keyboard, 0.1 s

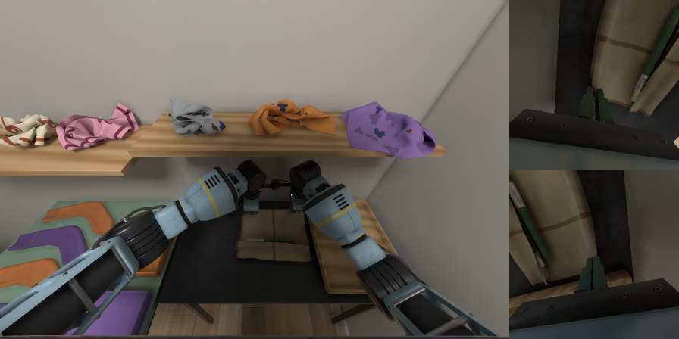R 150 557 385, -1 100 8, 3 -8 100, 1. L -12 558 382, -1 100 8, 0 8 -100, 6. Base. Head 0 42. Camera 620, 0 67 74, 100 0 0

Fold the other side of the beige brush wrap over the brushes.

R> z2 L> x1
